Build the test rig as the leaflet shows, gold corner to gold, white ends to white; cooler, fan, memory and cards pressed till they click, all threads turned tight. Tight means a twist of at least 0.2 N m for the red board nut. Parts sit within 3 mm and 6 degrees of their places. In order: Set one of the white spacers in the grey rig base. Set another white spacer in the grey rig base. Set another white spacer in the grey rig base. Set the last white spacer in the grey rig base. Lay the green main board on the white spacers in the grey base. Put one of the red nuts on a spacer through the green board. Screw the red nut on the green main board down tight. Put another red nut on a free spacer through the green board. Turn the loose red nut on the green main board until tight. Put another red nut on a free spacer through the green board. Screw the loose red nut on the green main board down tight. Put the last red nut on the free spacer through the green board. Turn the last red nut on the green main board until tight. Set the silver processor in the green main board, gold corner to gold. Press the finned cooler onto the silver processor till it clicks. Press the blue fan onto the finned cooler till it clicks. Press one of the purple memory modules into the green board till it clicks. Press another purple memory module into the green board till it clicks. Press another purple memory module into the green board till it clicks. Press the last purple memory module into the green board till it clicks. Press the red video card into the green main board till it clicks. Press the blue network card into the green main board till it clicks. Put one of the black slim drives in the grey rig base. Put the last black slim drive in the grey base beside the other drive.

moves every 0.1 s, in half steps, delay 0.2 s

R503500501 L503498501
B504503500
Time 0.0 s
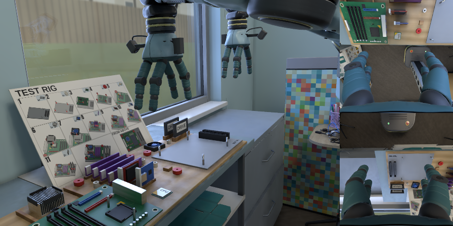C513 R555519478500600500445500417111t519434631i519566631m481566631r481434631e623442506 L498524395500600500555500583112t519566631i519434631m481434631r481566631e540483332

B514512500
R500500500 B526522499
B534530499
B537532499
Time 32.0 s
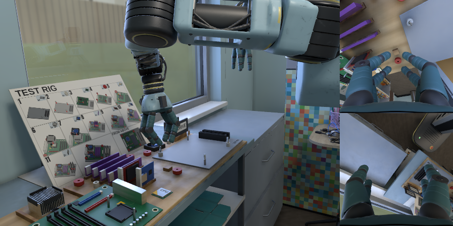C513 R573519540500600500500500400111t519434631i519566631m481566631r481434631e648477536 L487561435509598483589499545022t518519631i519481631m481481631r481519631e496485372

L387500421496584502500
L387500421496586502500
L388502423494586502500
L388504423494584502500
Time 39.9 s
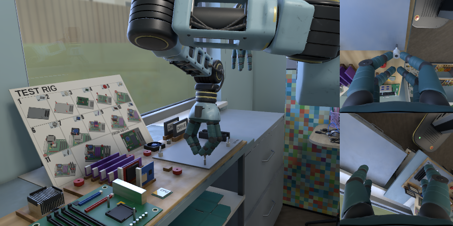C513 R573519540500600500500500400111t519434631i519566631m481566631r481434631e648477536 L520569433487597479584500446011t518514631i519487631m481491630r481509630e496486381

L501514497
L501514497
L501514497
L501514497
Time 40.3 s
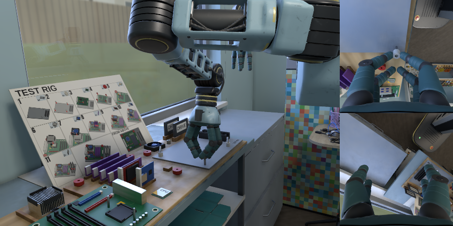C513 R573519540500600500500500400111t519434631i519566631m481566631r481434631e648477536 L520571432487597479584500446011t518514631i519487631m481491630r481509630e496487382

L501514497e500502506
L501514497
L501514497
L501514497
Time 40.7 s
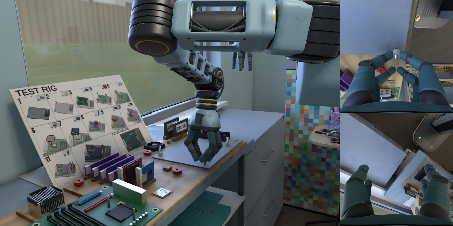C513 R573519540500600500500500400111t519434631i519566631m481566631r481434631e648477536 L520574432487597479584500446011t518514631i519487631m481491630r481509630e496488382

L501512497
L501508497
hold
hold
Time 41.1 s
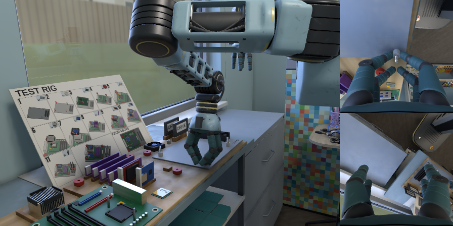C513 R573519540500600500500500400111t519434631i519566631m481566631r481434631e648477536 L520576432487597479584500446011t518514631i519487631m481491630r481509630e496489383

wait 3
L499502498
hold
hold
L501500497
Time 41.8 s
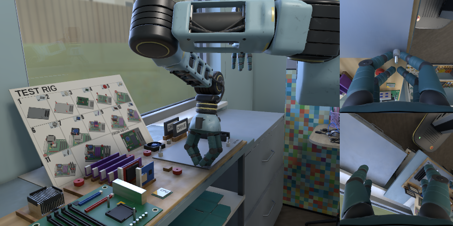C513 R573519540500600500500500400111t519434631i519566631m481566631r481434631e648477536 L520576432487597479584500446011t518514631i519487631m481491630r481509630e496489383

hold
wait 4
Lt500499500i500502499
Lt500499500i500501500
Lt500502500i500498500m500498500r500502500
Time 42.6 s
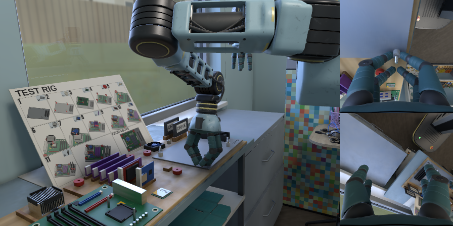C513 R573519540500600500500500400111t519434631i519566631m481566631r481434631e648477536 L520576432487597479584500446011t518514631i519487631m481491630r481509630e496489383

Lt500504500i500496500m500496500r500504500
Lt500506500i500494500m500492501r500508501
Lt500507500i500493500m500492501r500508501
Lt500506500i500494500m500493501
Li500495500r500504501
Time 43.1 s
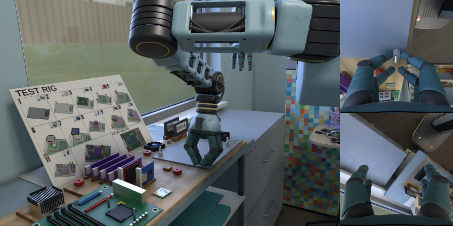C513 R573519540500600500500500400111t519434631i519566631m481566631r481434631e648477536 L520576432487597479584500446018t518518631i519483631m481487630r481514630e496489383

Lt500501500m500497500
Lt500498500
Lm500499500r500501500
Lt500498500
Li500500501
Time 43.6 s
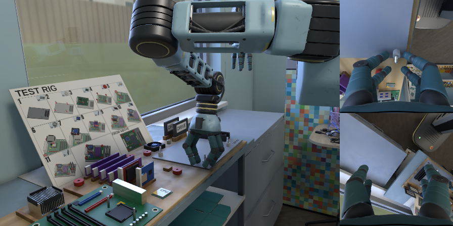C513 R573519540500600500500500400111t519434631i519566631m481566631r481434631e648477536 L520576432487597479584500446026t518520631i519478631m481481631r481519631e496489383

hold
R500498496t500504500i500496500m500496500r500504500 L499498498i500502500
R492494490501496502500t500512500i500488500m500488500r500512500 L499486498i500502500
R480488482499490503500t500512500 L498472496i500503500
R454486467500480506500t500511500i500489500m500489500r500511500 L494442492500498500500i500502500
R430488451499470509500t500511500i500490500m500490500r500510500 L484420483500496500500i500501500
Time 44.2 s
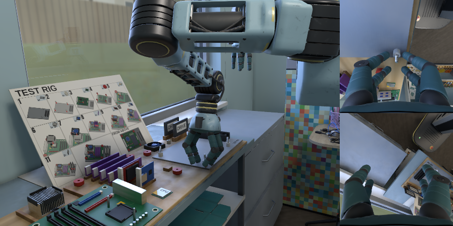C513 R572518539499600500502500400097t519444631i519557632m481557632r481443632e647476536 L520574432487597479584500446024t518520631i519480631m481481631r481519631e496488382

R414492438499462513500t500511500i500489500m500489500r500511500 L462416462500494500500
R404496431497458514500t500511500i500489500m500489500r500511500 L441426440500490500500
R399498429495456515500t500511500i500490500m500490500r500510500e424464495 L423442424499488498500
R398498427495456515500t500511500i500489500m500489500r500511500 L415452416499486498500
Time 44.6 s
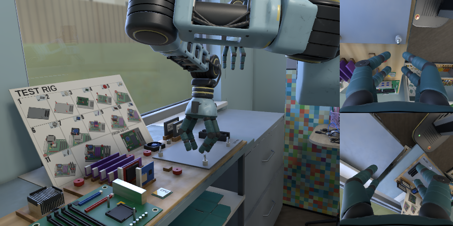C513 R559517531494600499521500402073t519457631i519546632m481546632r481454632e638471536 L515562428487597479586500449023t518520631i519481631m481481631r481519631e496482372

R399498429494454516500t500511500i500489500m500489500r500511500 L413460415498486501500
R399498429494454516500t500512500i500489500m500489500r500511500 L418464417498486501500
R400500431494454516500t500512499i500488499m500488499r500512499 L433470433498488501500
R398500432491456515500i500488499m500487499r500512499 L451478449498490501500
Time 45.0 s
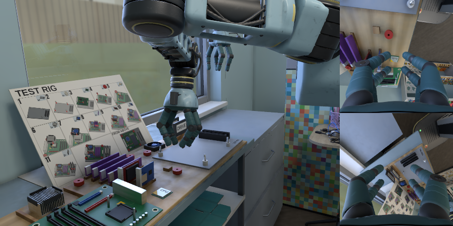C513 R539517518487599492548500412044t519472632i519532632m481532632r481468632e624466534 L499554413490597479590500456023t518520631i519481631m481481631r481519631e500482353

R398500432491456515500t500506500i500489500m500489500r500511500 L471488471
R398500432490456513500t500504500i500495500m500495500r500505500 L485494485
R398500432490456513500i500496500m500496500r500504500e401508465
R400500431488456512500t500509497i500487496m500487496r500513496e401512459
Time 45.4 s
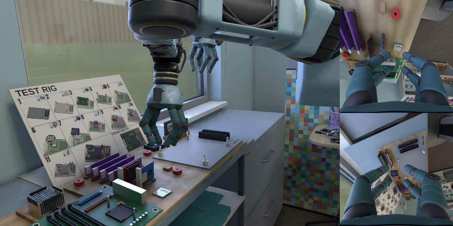C513 R524517509484598485566499425026t519479631i519522631m481522631r481478631e609466531 L494552408491597478591499459023t518520631i519481631m481481631r481519631e502483346

R400498431488456512500t500501500i500498500m500498500r500502500
R400500431488456512500
R399510434488456512500
R402524437487458510500t500498501
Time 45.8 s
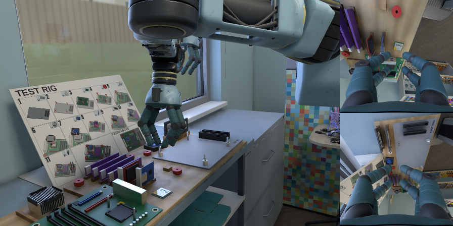C513 R507517497484595474583499444018t519483630i519517630m481517630r481483630e592468524 L494552408490597478591500459023t518520631i519481631m481481631r481519631e502483345

R425560451490468508500
R455594469493480505500
R481622486497490503500
R497634497
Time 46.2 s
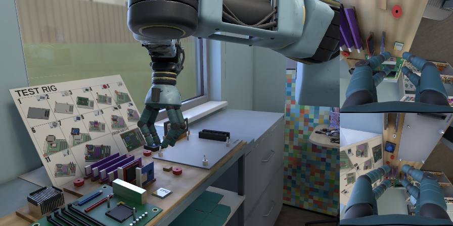C513 R494525488487593466592499462022t519481631i519519631m481519631r481481631e578477514 L493552408490597478591500459023t518520631i519481631m481481631r481519631e502483345

R502638499
R503638501
R504636498
R504630500
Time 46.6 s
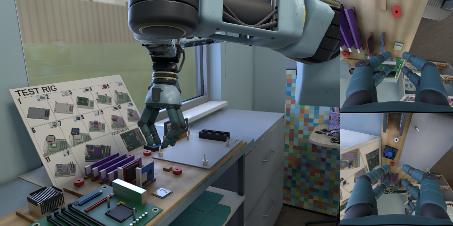C513 R493547488487593465593499463022t519481631i519519631m481519631r481481631e576487515 L494552408490597478591500459023t518520631i519481631m481481631r481519631e502483345

R504608500
R504580500
R504546500
hold
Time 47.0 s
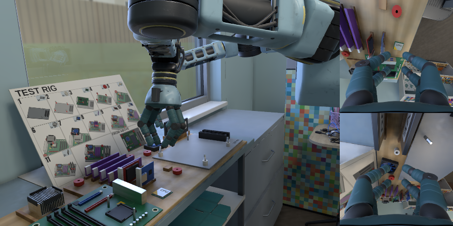C513 R493568488487593465593499463022t519481631i519519631m481519631r481481631e575497514 L494552408490597478591500459023t518520631i519481631m481481631r481519631e502483345

hold
hold
hold
hold
hold
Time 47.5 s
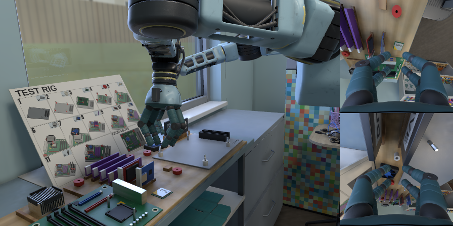C513 R493569488487593465593500463022t519481631i519519631m481519631r481481631e575498513 L494552408490597478591500459023t518520631i519481631m481481631r481519631e502483345

L503498503
R503498503
L505498502
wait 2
L503498501
hold
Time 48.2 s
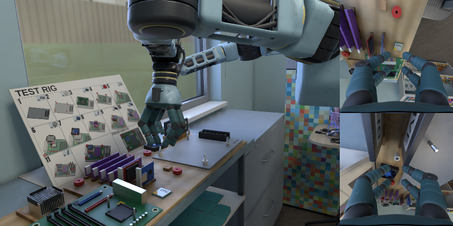C513 R493569488487593465593500463022t519481631i519519631m481519631r481481631e575498513 L494552408490597478591500459023t518520631i519481631m481481631r481519631e502482346

hold
R504506498
R506516500501500502500
R506528500
R506536500
R506536500
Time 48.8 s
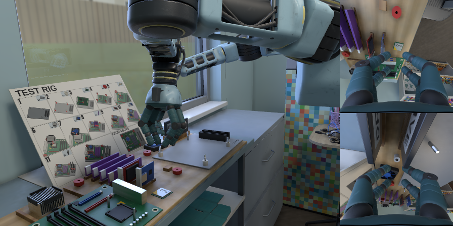C513 R493571488486593465593500463022t519481631i519519631m481519631r481481631e575499514 L494552408490597478591500459023t518520631i519481631m481481631r481519631e502482346

R506530500
R504518500
hold
hold
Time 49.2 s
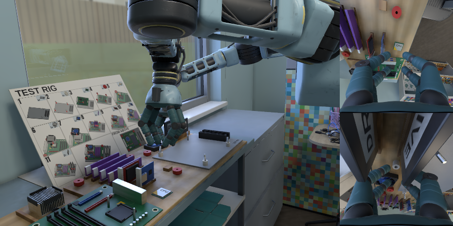C513 R494577488486593465593500463022t519481631i519519631m481519631r481481631e575502513 L494552408490597478591500459023t518520631i519481631m481481631r481519631e502482346

Rt500505500i500495500m500495500r500505500
Rt500506500
Rt500506500i500495500m500495500
Rt500501500i500499500m500499500r500502500
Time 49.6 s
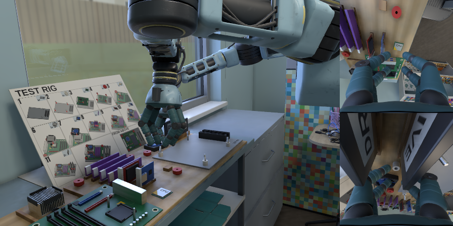C513 R494577488486593465593501463016t519484631i519517631m481516631r481482631e575502513 L494552408490597478591500459023t518520631i519481631m481481631r481519631e502482346

Rt500504498i500494498m500494498r500507498
Rt500505498i500492498m500493498r500508498
hold
Rt500503499i500496498m500498499r500503499
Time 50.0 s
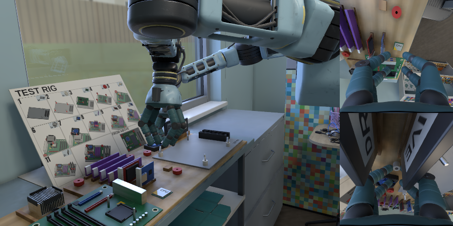C513 R494577488486593465593501463010t519487631i519514631m481511630r481487630e575503513 L494552408490597478591500459023t518520631i519481631m481481631r481519631e502482346

hold
Ri500496498
hold
R502492499
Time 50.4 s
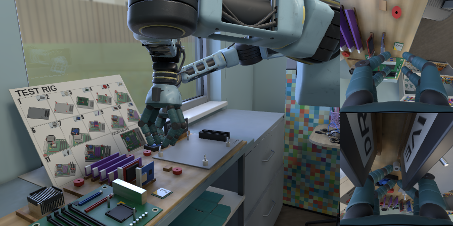C513 R494577488486593465593500463010t519487631i519514630m481509629r481490629e575503513 L494552408490597478591500459023t518520631i519481631m481481631r481519631e502482346

R502476499
R503450501
R504416500500498500500e507448512
R516402502500482500500
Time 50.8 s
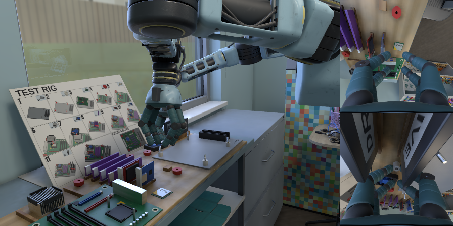C513 R494574488486593465593500463010t519487631i519514630m481509629r481490629e575501513 L494552408490597478591500459023t518520631i519481631m481481631r481519631e502482346

R538414504500452500500
R559440506500424500500
R573468509500406500500
R577488509499398498500
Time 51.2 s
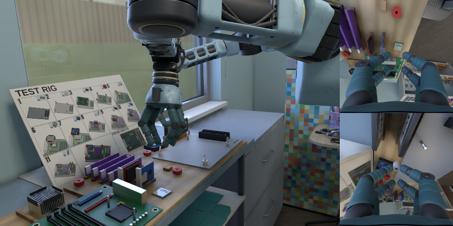C513 R498560488493593464599501483010t519487631i519514630m481509629r481490629e577493516 L494552408490597478591500459023t518520631i519481631m481481631r481519631e502482346

R578500511499398498500i500494499m500499500
R570510508497408499500t500504499m500498500r500501500
R554520506497430499500i500494498
R536524502499456498500
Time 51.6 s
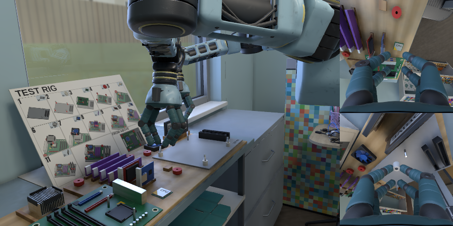C513 R512560490515593466590501543010t519487631i519514631m481508629r481491629e578493518 L494552408490597478591500459023t518520631i519481631m481481631r481519631e502482346

R519518503t500503499i500495498m500501500
Rr500499500
hold
R504500498
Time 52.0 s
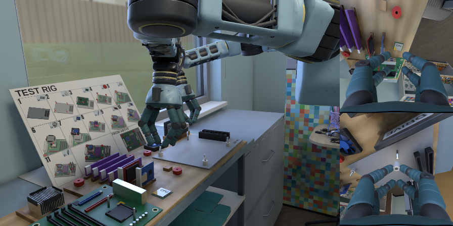C513 R515562490520593469584500555010t519487631i519514631m481508629r481491629e578495518 L494552408490597478591500459023t518520631i519481631m481481631r481519631e502482346

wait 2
R503502501
R503506501
R504510500
R504512500500498500500
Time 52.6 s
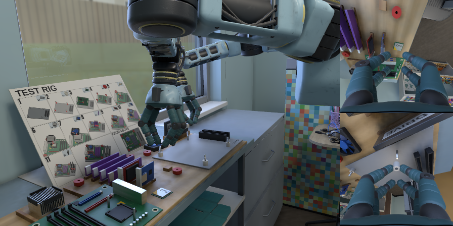C513 R515563490520593469584500555010t519487631i519514631m481509629r481490629e578495518 L494552408490597478591500459023t518520631i519481631m481481631r481519631e502482346

R504514500
R504514500
R504514500
R504514500
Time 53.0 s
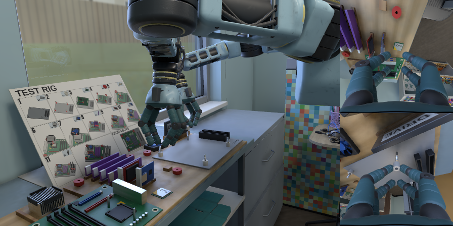C513 R515565490521593469583500556010t519487631i519514631m481509629r481490629e578496517 L494552408490597478591500459023t518520631i519481631m481481631r481519631e502482346

R503514501
R503514501
R503514501
R503514501
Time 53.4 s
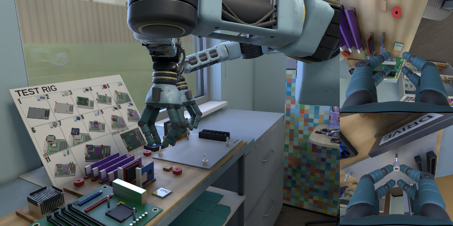C513 R515568490521593469583500556010t519487631i519514631m481509629r481490629e578497517 L494552408490597478591500459023t518520631i519481631m481481631r481519631e502482346

R504514498
R504514498
R504514498
R504514500
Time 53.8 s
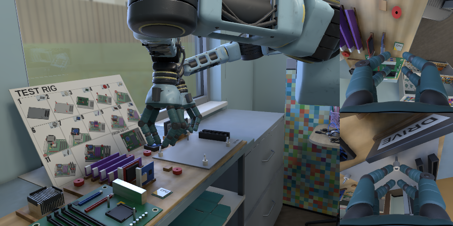C513 R515571490521593469583500556010t519487631i519514631m481509629r481490629e577499517 L494552408490597478591500459023t518520631i519481631m481481631r481519631e502482346

R504514498
R504514498
R502514499
R502514499
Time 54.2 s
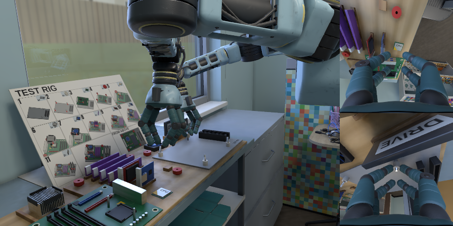C513 R515573490521593469583500556010t519487631i519514631m481509629r481490629e577500516 L494552408490597478591500459023t518520631i519481631m481481631r481519631e502482346

R502514499
R504512500
hold
hold
